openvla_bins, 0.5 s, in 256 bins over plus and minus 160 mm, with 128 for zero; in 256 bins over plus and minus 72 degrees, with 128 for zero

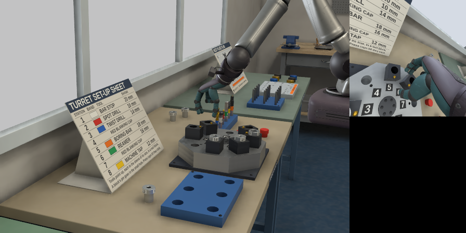R 118 -16 1610, -2 96 27, -71 -21 67, 50, tips 15 14 125, 24 79 126, 6 79 125, -10 40 66, -21 39 59. Base. Camera 590, 2 -96 -27

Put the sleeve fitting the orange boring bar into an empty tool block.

116 111 219 128 134 129 128 128 129 128 128 127 128 128 127 128 128 128 128 128 128 128 128 128 128
